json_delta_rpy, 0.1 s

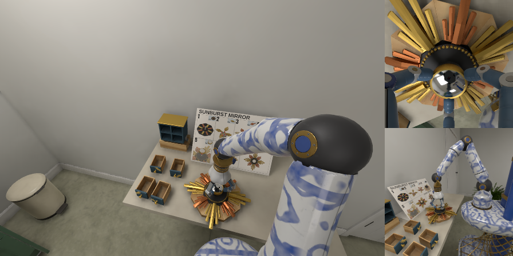R 413 62 62, -1 1 -100, -96 -27 1, 52, tips 0 -35 138, 29 17 137, -29 17 137. Base. Camera 26 155 716, 78 4 -63, 5 -100 0

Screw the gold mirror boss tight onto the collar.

{"arm": {"position": {"x": 0.1, "y": 0.2, "z": -1.1}, "grip": 0.26, "index": {"index_x": -0.7, "index_y": -0.9, "index_z": -1.4}}}
